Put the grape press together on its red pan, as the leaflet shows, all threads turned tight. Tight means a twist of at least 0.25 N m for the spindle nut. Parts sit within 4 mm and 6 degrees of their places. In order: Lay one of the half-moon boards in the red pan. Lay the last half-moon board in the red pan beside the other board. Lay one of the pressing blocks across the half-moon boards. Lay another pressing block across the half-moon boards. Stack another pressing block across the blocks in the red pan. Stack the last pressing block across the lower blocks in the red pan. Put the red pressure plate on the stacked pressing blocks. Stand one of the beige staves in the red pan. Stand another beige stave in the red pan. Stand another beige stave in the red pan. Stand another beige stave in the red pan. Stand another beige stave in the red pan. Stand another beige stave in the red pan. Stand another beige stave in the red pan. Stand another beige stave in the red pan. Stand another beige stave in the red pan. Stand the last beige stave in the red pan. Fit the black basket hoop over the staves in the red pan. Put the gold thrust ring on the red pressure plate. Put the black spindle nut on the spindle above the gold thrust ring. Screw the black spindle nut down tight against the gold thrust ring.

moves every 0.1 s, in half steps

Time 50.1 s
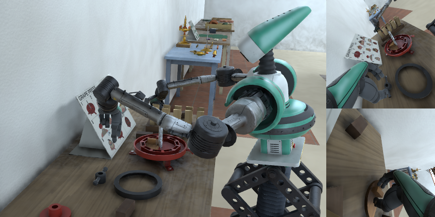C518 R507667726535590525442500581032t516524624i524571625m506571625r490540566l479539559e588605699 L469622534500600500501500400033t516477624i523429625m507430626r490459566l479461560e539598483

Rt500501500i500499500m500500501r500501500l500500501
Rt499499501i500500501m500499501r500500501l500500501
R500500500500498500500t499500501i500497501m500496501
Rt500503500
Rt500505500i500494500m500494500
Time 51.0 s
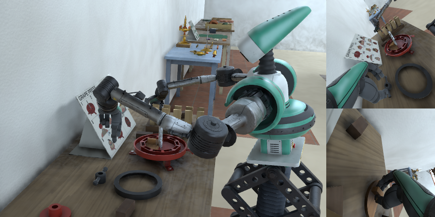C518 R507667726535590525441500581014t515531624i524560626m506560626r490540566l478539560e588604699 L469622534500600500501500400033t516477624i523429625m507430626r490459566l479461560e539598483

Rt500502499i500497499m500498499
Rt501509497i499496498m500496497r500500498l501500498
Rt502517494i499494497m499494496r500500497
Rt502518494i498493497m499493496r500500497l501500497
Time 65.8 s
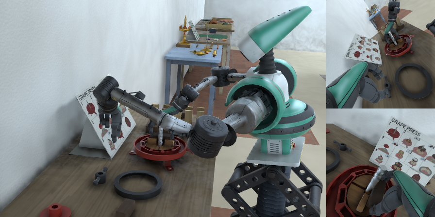C518 R509655614495598480402499519075t515499625i523590625m506590626r490543556l478542551e581603692 L469622534500600500501500400033t516477624i523429625m507430626r490459566l479461560e540598483

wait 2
R500502500t500512501i499492500m500494499
Rt500504501i500497500m500498500
Rt500499500i500501500m500501500
Ri500502500m500502500
Rt500499500i500502500m500502500
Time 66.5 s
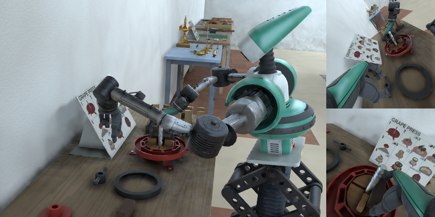C518 R509655615495598480402499519079t515497625i524591625m506592625r490543556l478542551e581604692 L469622534500600500501500400033t516477624i523429625m507430626r490459566l479461560e540598483

Rt500498500i500502500m500502500
Rt500495499i500507500m500507500r500499501l500499501
R500492500t500493498i500507501m500510500r501497503
R503464501r500498506l501498505
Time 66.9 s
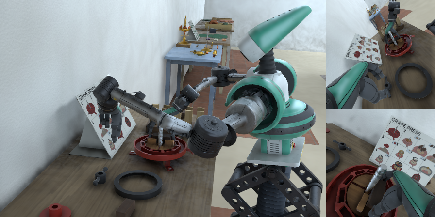C518 R509655615496598480402499519088t515493625i524597626m506597625r490542557l478541551e581603692 L469622534500600500501500400033t516477624i523429625m507430626r490459566l479461560e540598483

R503428501i500504500l501499504
R503392501t501500500r500500503l501499506e497446503
R502374499t501502501r500500502e493434498
R501374497r500500502l500499504e494438496
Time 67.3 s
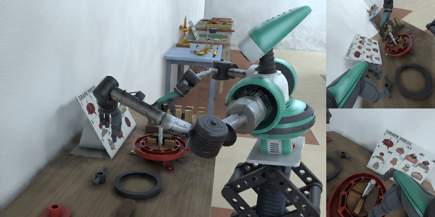C518 R509638615495598480402499519096t515489623i524601626m506602625r490540562l479540557e580594693 L469622534500600500501500400033t516477624i523429625m507430626r490459566l479461560e540598483

R501388497r500500502l500500502e492452490
R500416500r500500502l500500501e494462489
R500448500r500500502e498474494
R500474500
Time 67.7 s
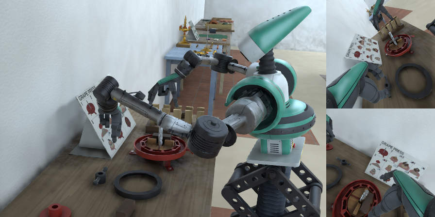C518 R509616614495598480402499519095t515491624i524601626m506603625r490540565l478539559e579585692 L469622534500600500501500400033t516477624i523429625m507430626r490459566l479461560e540598483

R500490500501500502500
hold
hold
hold
hold
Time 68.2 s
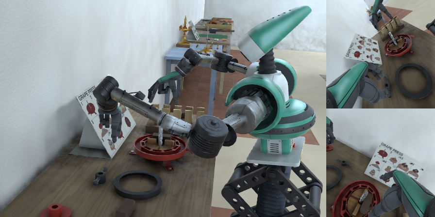C518 R509615615495598480402499519095t515491624i524601626m506603625r490540566l478539559e579585691 L469622534501600500501500400033t516477624i523429625m507430626r490459566l479461560e540598483

B500500503
B500500513
B500500528
B500499543
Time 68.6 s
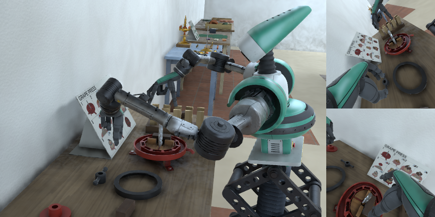C518 R508615610496598480401499515095t515491624i524601626m506603625r490540566l478539559e575585690 L471622528501600499505499400033t516477624i523429625m507430626r490459566l479461560e544598479

B500499555
B500499564
B500499571
B500498574
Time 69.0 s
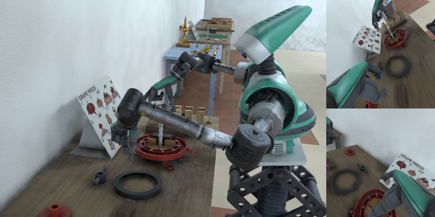C518 R505615586500598480400499494095t515491624i524601626m506603625r490540566l478539559e557585680 L486622498501600500526500403033t516477624i523429625m507430626r490459566l479461560e564598468

B500498574
B500498570
B500499563
B500499552
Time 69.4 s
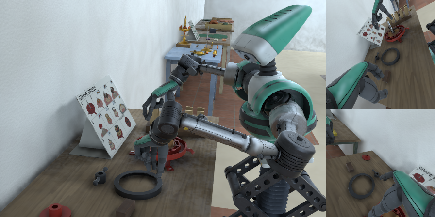C518 R507615564504598480403499475095t515491624i524601626m506603625r490540566l478539559e539585666 L506622474501600500544500410033t516477624i523429625m507430626r490459566l479461560e590598459

B500499540
B500500525
B500500511
hold
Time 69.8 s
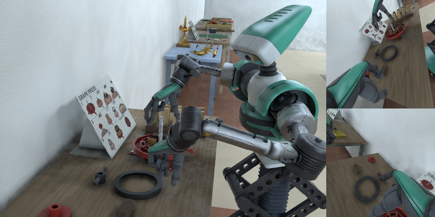C518 R509615557505598480405499469095t515491624i524601626m506603625r490540566l478539559e533585659 L513623467501600500550500413033t516477624i523429625m507430626r490459566l479461560e600598457

hold
hold
hold
R499500504 L500500500500498500500m500499500
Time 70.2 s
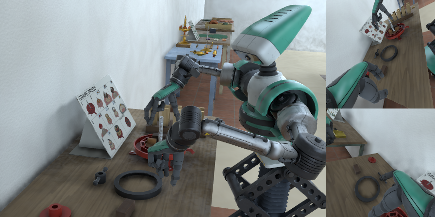C518 R509615557505598480405499469095t515491624i524601626m506603625r490540566l478539559e533585659 L513622467501600500550500413033t516477624i523429625m507430626r490459566l479461560e600598457

R497500533503494501500 L492506507502484499500t499506500i500494500m500494500
R494500566503486501500 L485514516501468497500t499511500i500489500m500488500
R491502599504480501500 L477522523503450497500t500516500i500484500m500484500
R490504619505476502500e555514610 L470528530503438497500t500518500i500483500m500483500
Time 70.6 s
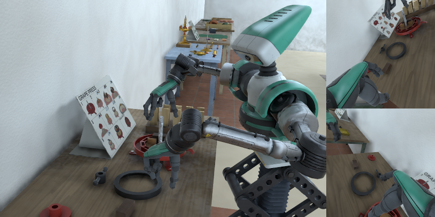C518 R507616573506598483409499459095t515491624i524601626m506603625r490540566l478539559e537587671 L509626471503600502572499430060t515490625i524415625m507415626r490459566l479461560e603597457

R489504627505474502500 L467532531504430499500t500518500i500485500m500483500
R489504627507474502500 L467534531506428498500t500516499i500483499m500483499
R487506628507474502500 L467536531506428500500t500512498i500488499m500488499
R487506628507472502500 L465538532506428500500
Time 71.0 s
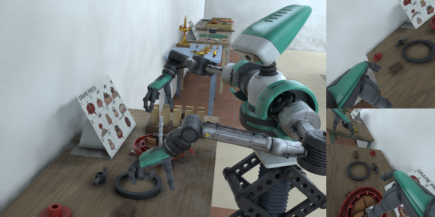C518 R505617600508599489419499442095t515491624i524601626m506603625r490540566l478539559e553591693 L502634478502600507597499475096t515509624i524396625m507396625r490459566l479461560e607595456

R487506628506472504500 L465536534506428500500
R487504628506474504500 L467536533506428500500
R489504629506474504500 L467538533505428502500
R489506629506474504500 L467538533505428502500
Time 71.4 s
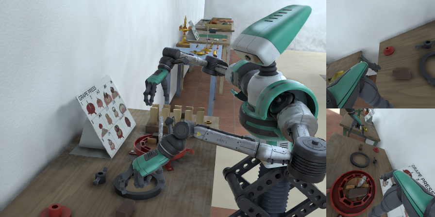C518 R503618628506600493432499427095t515491624i524601626m506603625r490540566l478539559e571593706 L495642485497599512596499527096t515511623i524395625m507395625r490459566l479461560e602600457

R487508628506472504500 L467536533505428502500
R487508628508472504500 L467536533504428505500
R487508628506474504500 L467538533504426505500e426556535
R488508626506474504500 L467540533504428505500
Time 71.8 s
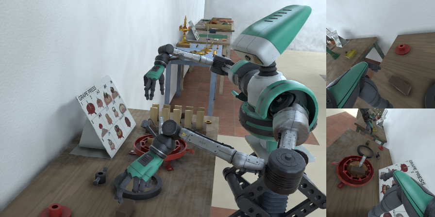C518 R500620655504600497447500415095t515491624i524601626m506603625r490540566l478539559e582593710 L488650492488599512569500572096t515511623i524395625m507395625r490459566l479461560e589612463

R489510617506476504500 L469538532501434504500
R491510603504478505500 L474536528501442504500
R493512581503482503500 L480532522501452502500
R496512559503488501500 L486528516501466502500
